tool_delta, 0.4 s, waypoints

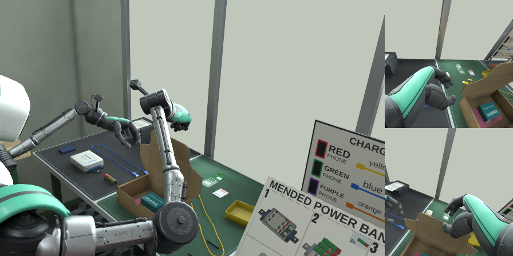R -48 472 1052, -15 90 41, 69 -20 70, 24, tips 15 29 124, 24 68 125, 6 68 125, -10 40 65, -21 39 59. L -189 599 1196, 54 64 -54, -70 0 -71, 25, tips 15 -27 125, 24 -67 125, 6 -67 126, -10 -40 66, -21 -39 60. Base. Camera 751, 2 40 92, 100 -5 0

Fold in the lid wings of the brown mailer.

R487494531500500500493t500501501i500497501m500497501r500500500l500500501 L499500501500500500501t500500500i500500500m500500500r500500500l500500499 B500500500
